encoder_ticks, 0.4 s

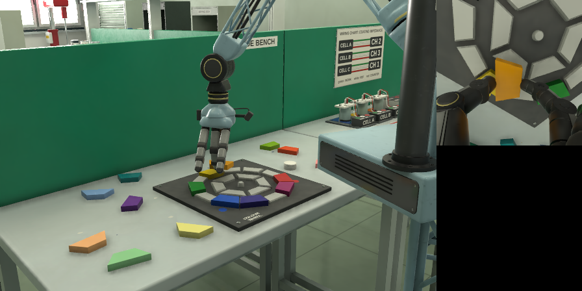R joints -12 39 22 112 -22 33 -98, 583 303 62, -2 2 -100, -83 56 3, 37, tips 0 -33 177, 30 125 157, 0 27 178, -30 125 157. Torso joints 581. Base. Camera -628 779 496, 89 -35 -29, -37 -93 -3
1912,2490,2295,3328,1802,2423,933,37,0,-33,177,30,125,157,0,27,178,-30,125,157,581,0,0,2048

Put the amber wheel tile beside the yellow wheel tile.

2027,2528,2355,3303,1716,2448,671,23,0,-28,176,30,126,157,0,16,175,-30,126,157,581,0,0,2048
